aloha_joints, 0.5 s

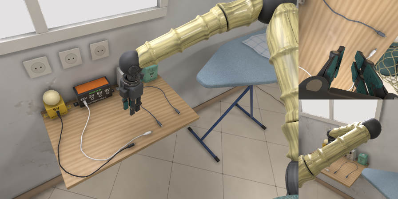R joints 129 47 43 114 -72 -65 -29, 677 -256 110, 1 0 -100, -99 14 -1, 28. Torso joints 507. Camera 314 156 752, 38 -56 -73, -79 -61 6
[2.252, 0.818, 0.745, 1.992, -1.260, -1.141, -0.511, 0.25, 0.507]

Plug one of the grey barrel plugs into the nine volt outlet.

[2.302, 0.958, 0.735, 2.139, -1.335, -1.196, -1.018, 0.25, 0.507]
